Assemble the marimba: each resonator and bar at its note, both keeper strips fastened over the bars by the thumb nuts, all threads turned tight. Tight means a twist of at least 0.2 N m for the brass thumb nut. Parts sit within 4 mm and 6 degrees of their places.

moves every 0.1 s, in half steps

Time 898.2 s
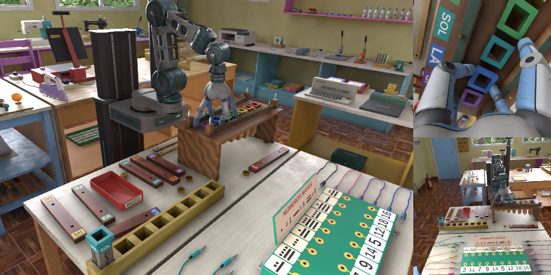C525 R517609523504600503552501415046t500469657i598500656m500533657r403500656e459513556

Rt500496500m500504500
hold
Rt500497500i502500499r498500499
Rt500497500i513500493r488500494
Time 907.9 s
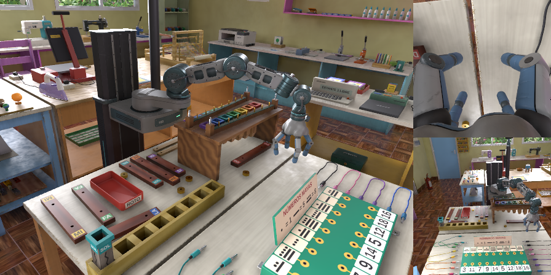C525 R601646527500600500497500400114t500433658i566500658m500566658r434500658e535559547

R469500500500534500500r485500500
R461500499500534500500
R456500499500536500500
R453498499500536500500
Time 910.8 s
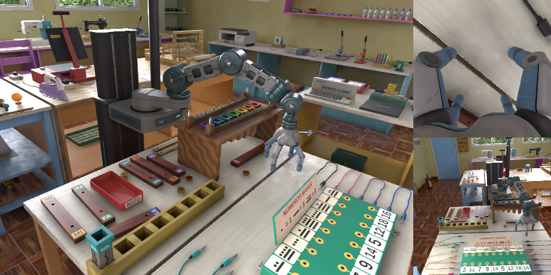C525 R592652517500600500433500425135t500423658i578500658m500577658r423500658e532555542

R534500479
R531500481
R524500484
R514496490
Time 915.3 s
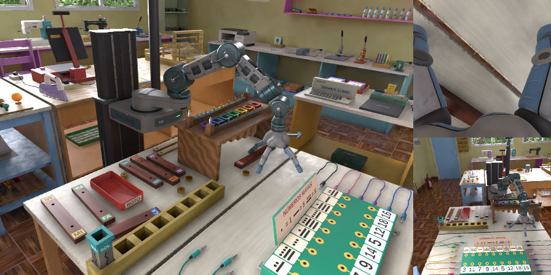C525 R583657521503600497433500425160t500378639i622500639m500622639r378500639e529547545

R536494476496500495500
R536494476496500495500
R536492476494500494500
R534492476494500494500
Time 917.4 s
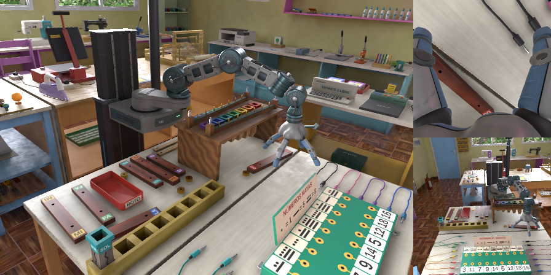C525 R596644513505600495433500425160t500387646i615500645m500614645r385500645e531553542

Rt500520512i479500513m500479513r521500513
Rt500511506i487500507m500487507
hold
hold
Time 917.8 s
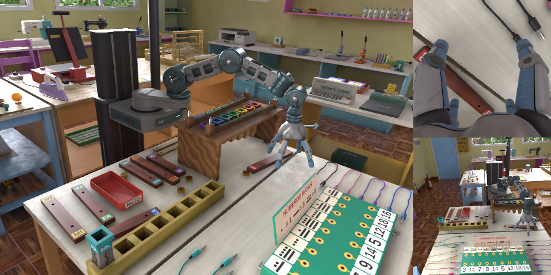C525 R596644513505600495433500425160t500406658i594500657m500594657r406500657e531553542

Rr501500500
R497500505500494500500t500512500i487500500m500487500r512500500
R490500513502484501500r512500500
R486500519501478503500t500510499i489500499m500489499r511500499
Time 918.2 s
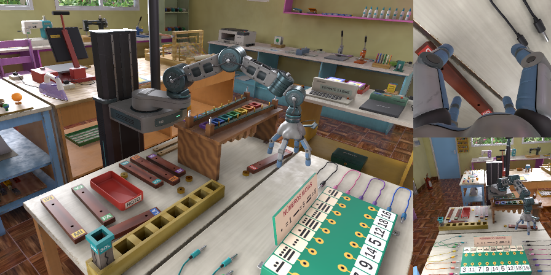C525 R594644515505600496439500421146t500417658i583500658m500583658r417500658e530551543

R486500519501476503500t500510499i490500499m500490499r510500499
R486500519501476503500t500511500i489500500m500488500r511500500
R484500518501478503500t500512500i488500500m500488500r512500500
R485498517502478501500t500512500i488500500m500487500r512500500
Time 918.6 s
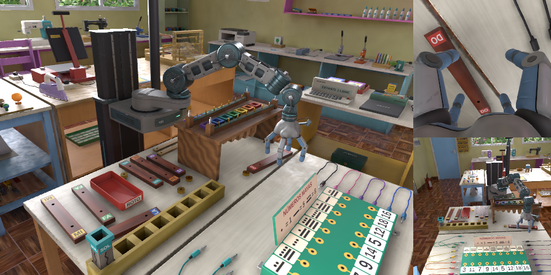C525 R591644519504600497453499412120t500431658i570500657m500570657r430500658e529548544

R487500518502478501500t500512500i488500500m500488500r512500500
R488500516501480503500t500512500i488500500m500488500r512500500
R488500516501482503500t500512500i488500500m500488500r512500500
R489498514501482503500t500512500i488500500m500488500r512500500
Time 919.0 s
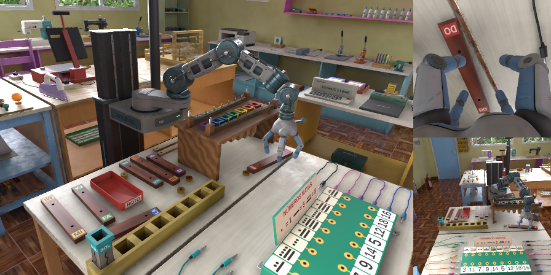C525 R589644522503600498467499406090t500446658i556500658m500555657r444500658e528545546

R489500514502482504500t500512500i488500500m500488500r512500500
R489500514502484501500t500505500i489500500m500494500r511500500
R490500513502486501500t500504500i495500500m500495500r505500500
R490498513501486503500m500498500
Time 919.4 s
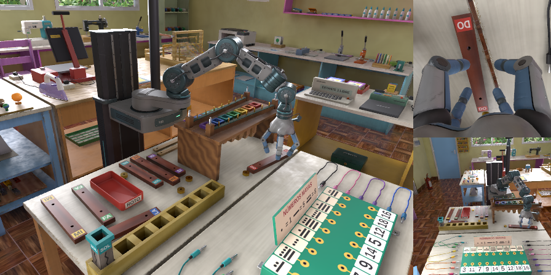C525 R586644525502600499478500402073t500455658i546500658m500547658r454500658e527543546

R491500511501486503500t500506499i495500499m500493499r506500499
R491500511502486501500t500501500i498500500m500497500r502500500
R492500509502488501500
R493500507500490500500
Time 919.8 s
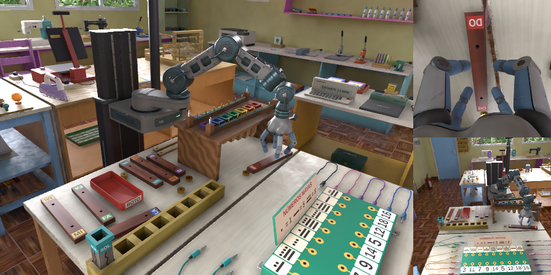C525 R585644527501600500488500401068t500457657i544500657m500543657r457500658e526541547

R495500508499490502500
R494500506499492502500
R498500503
hold
hold
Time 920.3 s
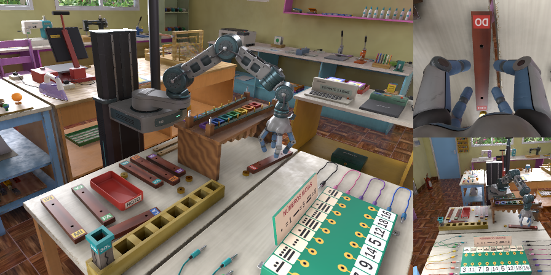C525 R584644528500600499492499400068t500456658i544500658m500544657r456500658e526541548

R500514500
R499528502
R499538502
R500540500
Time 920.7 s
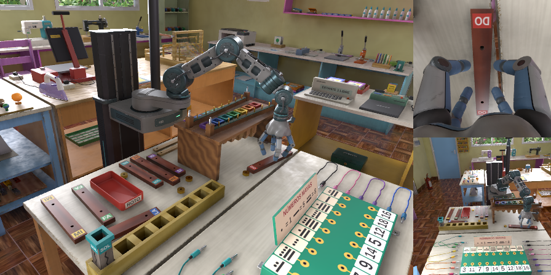C525 R584649528500600499492499400068t500456658i544500658m500544657r456500658e527543548

R500534500
R500524500
R498514499
hold
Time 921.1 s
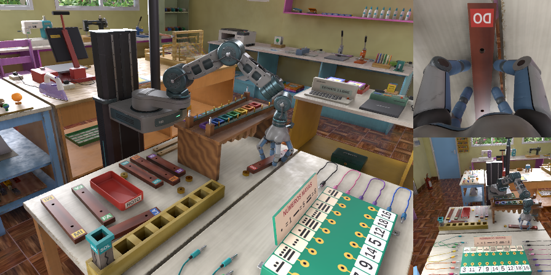C525 R584655528500600499492499400068t500456658i544500658m500544657r456500658e529546547

R500500500
hold
hold
Rt500505500i495500500m500495500r505500500
hold
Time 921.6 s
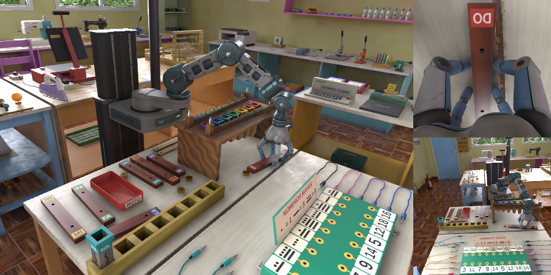C525 R584655528500600499492499400063t500459658i542500658m500541657r459500658e529546547

Rt500505500i495500500m500495500r505500500
Rt500505500i495500500m500495500r505500500
Rt500501500i499500500m500499500r505500500
Rt500506498i491500497m500490497r510500497
Rt500517493i473500489m500473489r526500489
Rt500527488i459500479m500459479r540500479
Rt500528486i457500476m500457476r542500476
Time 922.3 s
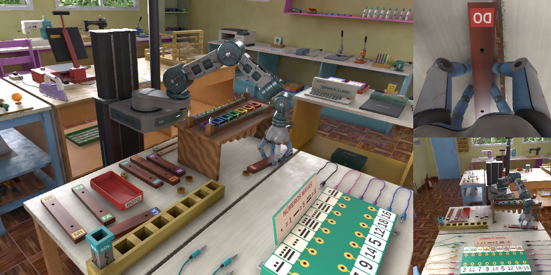C525 R584655528500600499492499400053t500464656i536500657m500537657r465500657e529546547

Rt500527488i458500477r541500477
hold
hold
R500470500
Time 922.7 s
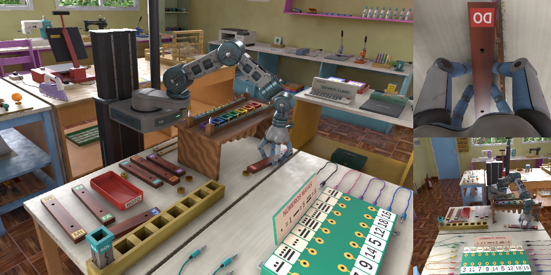C525 R584654528500600499492499400052t500465656i536500657m500536657r465500657e529546547

R499440502502498501500
R498412503
R498398503500496500500
R498390503500494500500
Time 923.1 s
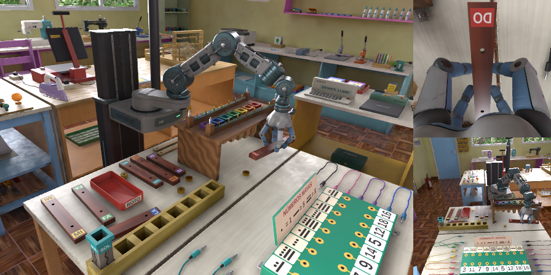C525 R584635529500600500495500400052t500465656i536500657m500536657r465500657e524538549

R496388507500492500500
R494390513500488500500
R493392519500482500500
R489394529501476503500
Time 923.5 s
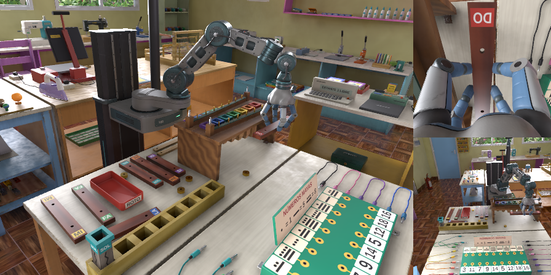C525 R582612532501600500505500400052t500465656i536500657m500536657r465500657e516529552

R486396534501470503500
R487398539500466500500
R485404540500464500500
R485422540501464503500
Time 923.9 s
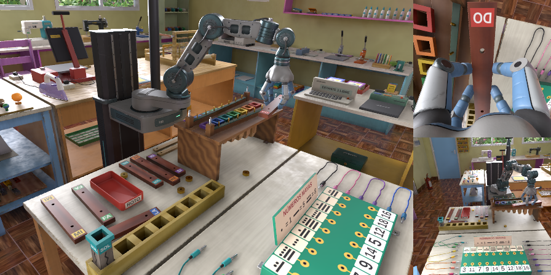C525 R579592540501600500529500404052t500465656i536500657m500536657r465500657e509523557

R485446540501464503500
R486472541500464500500
R485490543500462500500
R483498542500462500500
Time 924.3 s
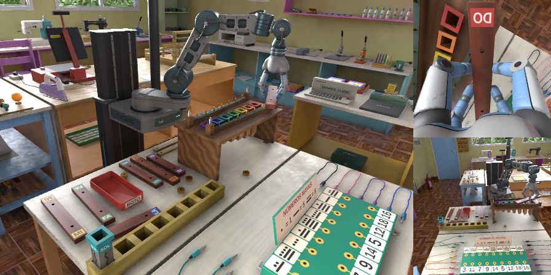C525 R576587549500600500554500416052t500465656i536500657m500536657r465500657e505520560

R485502540501462503500
R483500542501464503500
R483500542500464500500
R483502542500462500500e480492506
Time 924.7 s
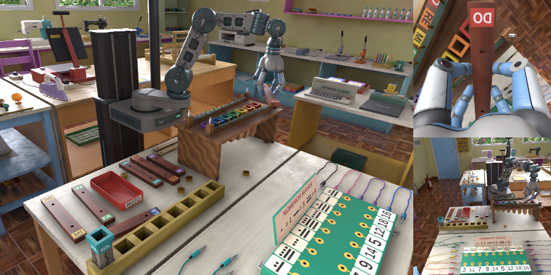C525 R572587557500600500575500434052t500465656i536500657m500536657r465500657e501518564

R485502540500462500500e483494504
R485502540500464500500
R483500542500464500500
R482500543502462501500
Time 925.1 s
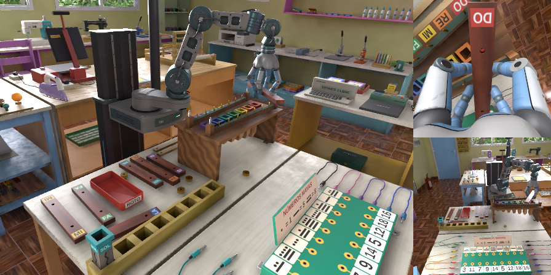C525 R569587566500600500590500457052t500465656i536500657m500536657r465500657e497517565

R485502540502462501500
R485506540500464500500
R483508542500464500500
R483518542500464500500
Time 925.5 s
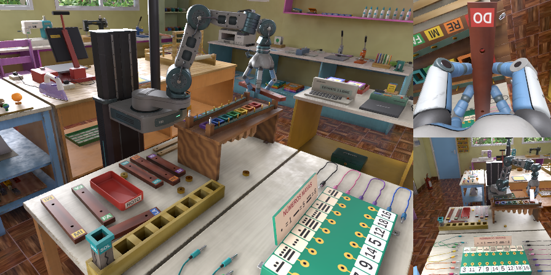C525 R566589575500600500598500483052t500465656i536500657m500536657r465500657e494516567

R485526540500462500500
R485532540500464500500
R487528536500468500500
R491518522502480501500t500525489i458501477m501458476r541501477
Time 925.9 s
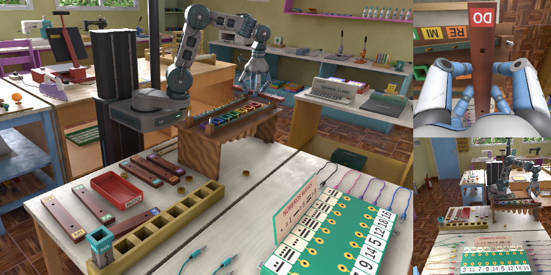C525 R563595583500600500600500507052t500465656i536500657m500536657r465500657e493516569

R495506508502492501500i458501477m501458476r541501477
Ri458501477m501458476r541501477
R501498498i458501476m501458476r541501477
Ri458501476m501458476r541501477
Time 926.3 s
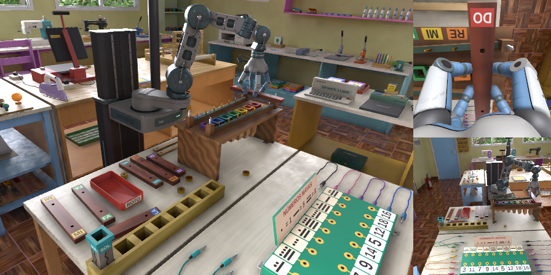C525 R562596583500600500600500509052t500465656i536500657m500536657r465500657e493516569

R501502498i458501476m501458476r541501477
R500508500i458501477m501458476r541501477
R500514500i458501477m501458476r541501477
R500520500i458501476m501458476r541501477
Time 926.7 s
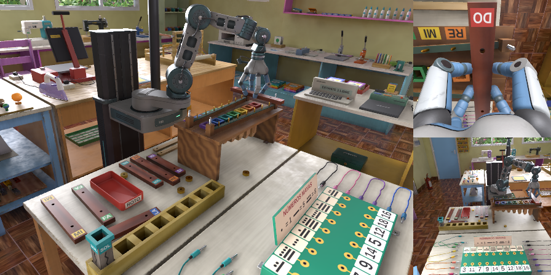C525 R563598583500600500600500509052t500465656i536500657m500536657r465500657e494516569

R498522499i458501476m501458476r541501477
R500524500i458501477m501458476r541501477
R500522500i458501477m501458476r541501477
R500522500498500499500i458502477m501458476r541502477
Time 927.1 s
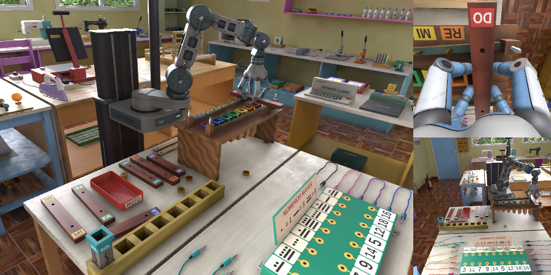C525 R563603583500600500600500509052t500465656i536500657m500536657r465500657e495516569

R498516499i458502477m501458476r541502477
Ri458502477m501458476r541502477
Ri458502477m501458476r541502477
Ri458502477m501458476r541502477
Ri458502477m502458476r541502477
Rt500519493i467501484m501467484r532501484
Rt500507498i488501496m500488496r512501496
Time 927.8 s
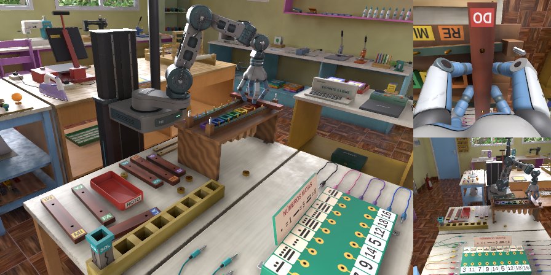C525 R562604583500600500600500509052t500465656i536500657m500536657r465500657e495516569

Rt500499500i501500500m500501500r499500500
Rt500497500i503500500m500503500r497500500
Rt500497500i503500500m500503500r497500500
hold
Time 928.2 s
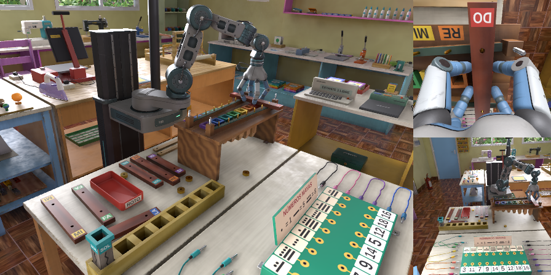C525 R562604583500600500600500509061t500460656i540500657m500540657r461500657e495516569

hold
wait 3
R498462496t500494500i506500500m500506500r493500500
R489426488t500493500i507500500
R465426466t500494500m500506500r494500500
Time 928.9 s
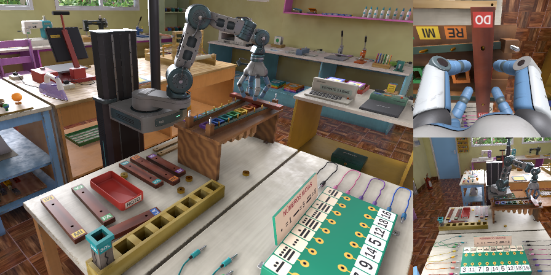C525 R562597582500600500600500509070t500456656i544500657m500545657r456500657e492515569

R441450444t500497501r497500500
R425472427
R420484424
R418490423501502503500r499500500
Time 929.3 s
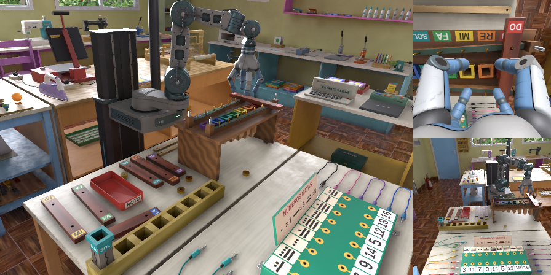C525 R547590568501600500600499509076t500453657i547500657m500547657r453500657e476513561

R418490423
R418490423
R418492423
R418492423
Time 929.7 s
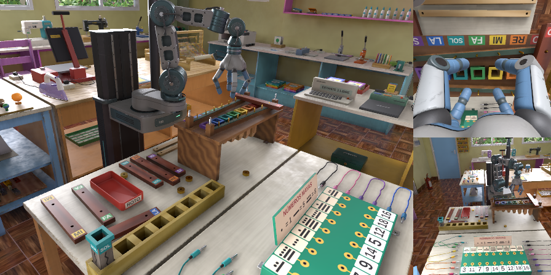C525 R530588552500600500600500508076t500453657i547500657m500548657r453500657e459514555

R418492423
R419490421
R419490421499502502500
R420490424
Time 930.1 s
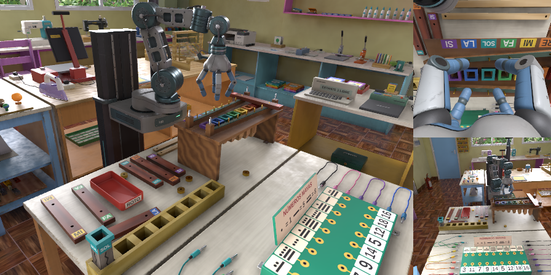C525 R513586536500600500600500507076t500453657i547500657m500548657r453500657e443516554

R420492424
R419492421
R419492421
R418494423500502500500
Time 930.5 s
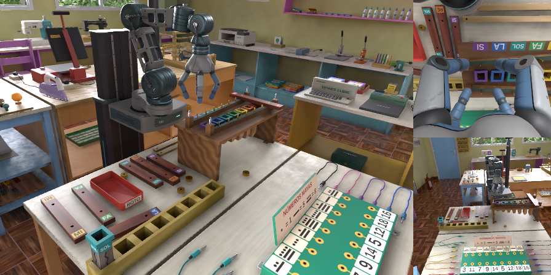C525 R496584519500600500600500507076t500453657i547500657m500548657r453500657e434518555

R420496424
R420502424499502502500
R421510422
R425526425
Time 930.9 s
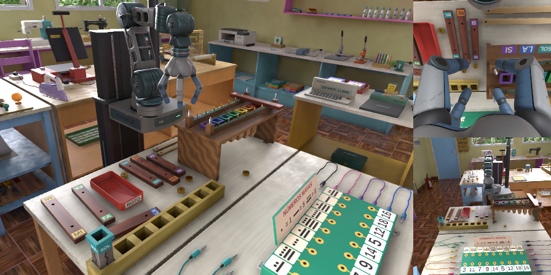C525 R479585503500600501600500506076t500453657i547500657m500548657r453500657e430517555

R427542428
R429552432497502501500
R429554432
R430554430
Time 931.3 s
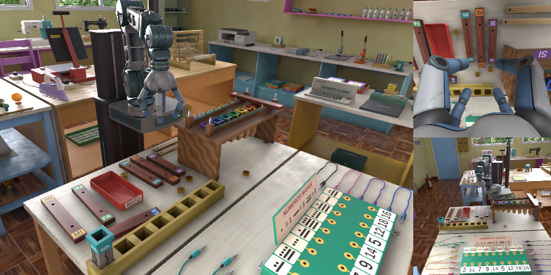C525 R464594489500600501600500505076t500453657i547500657m500548657r453500657e430515550

R429554429
R430554430
R430552430
R430552430497502501500
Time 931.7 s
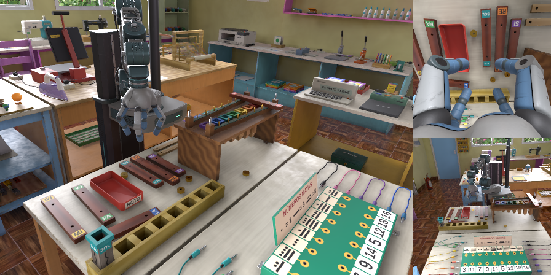C525 R449605474500600501600500505076t500453657i547500657m500548657r453500657e430513538

R429554429
R429554429
R430554430
R430554430
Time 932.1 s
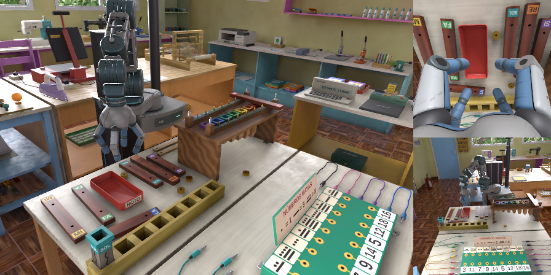C525 R434617460500600501600500505076t500453657i547500657m500548657r453500657e428515521

R430554430
R430554428
R430554428497502501500
R430554430
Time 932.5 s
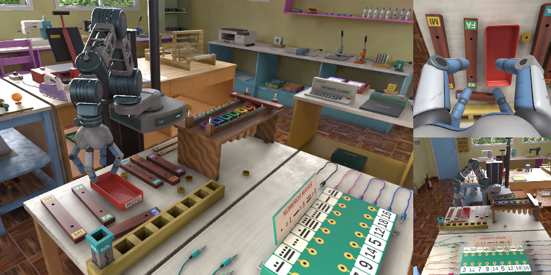C525 R419628445501600501600499504076t500453657i547500657m500548657r453500657e421522505

R430554430
R431554429
R433554430
R439548439499502502500
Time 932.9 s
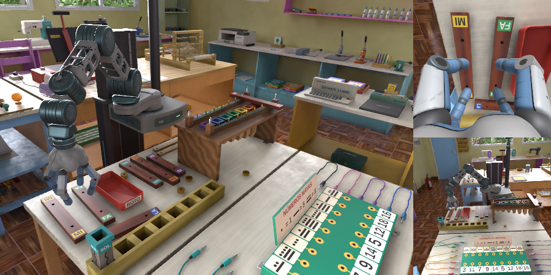C525 R404639431501600501600499504076t500453657i547500657m500548657r453500657e413535491

R451538450
R474522470
hold
hold
